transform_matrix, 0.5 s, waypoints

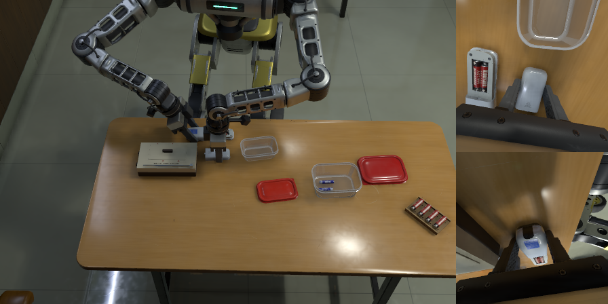R 360 -68 537, -7 47 -88, -99 -15 0, 48. L 428 27 532, -1 0 -100, 99 16 -1, 41. Base. Camera 1411 231 1755, -63 -11 -77, -16 99 -1
right matrix: 0.136 -0.988 -0.069 0.360 -0.871 -0.152 0.467 -0.068 -0.472 -0.003 -0.882 0.537; gripper: 0.048
left matrix: -0.161 0.987 -0.009 0.428 0.987 0.161 0.001 0.027 0.002 -0.008 -1.000 0.532; gripper: 0.041
base: 0.000 0.000 0.000

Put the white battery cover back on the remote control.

right matrix: 0.137 -0.988 -0.067 0.360 -0.872 -0.152 0.466 -0.068 -0.471 -0.005 -0.882 0.537; gripper: 0.038
left matrix: -0.162 0.987 -0.008 0.406 0.987 0.162 0.001 0.036 0.003 -0.008 -1.000 0.564; gripper: 0.036
